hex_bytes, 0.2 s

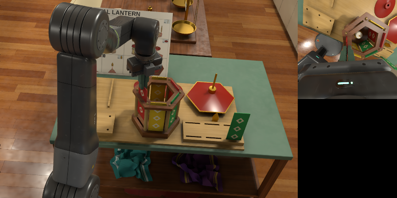R 26 795 862, 0 100 -1, 88 0 47, 3. Base. Camera 1039, 4 71 71, 100 -6 0

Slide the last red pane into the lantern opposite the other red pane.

7F8803926800800800FFE800800800
